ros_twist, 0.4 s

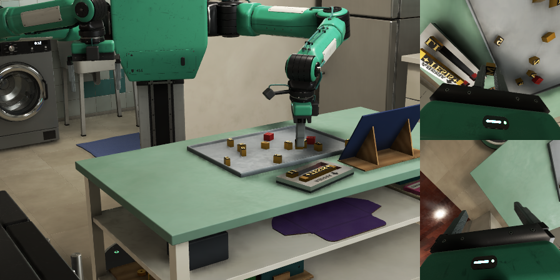R 574 -199 1100, 0 0 -100, 0 100 0, 110. L 655 352 937, -11 2 -99, -98 18 11, 20. Base. Camera 2295 -88 1450, -95 11 -29, 12 99 -2

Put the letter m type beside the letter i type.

right_twist: {linear: {x: 0.001, y: -0.001, z: -0.001}, angular: {x: 0.00, y: 0.00, z: 0.00}}
right_gripper: {position: 0.110}
left_twist: {linear: {x: 0.201, y: -0.054, z: -0.015}, angular: {x: -0.02, y: 0.06, z: 1.53}}
left_gripper: {position: 0.000}
cmd_vel: {linear: {x: 0.000, y: 0.000}, angular: {z: 0.000}}
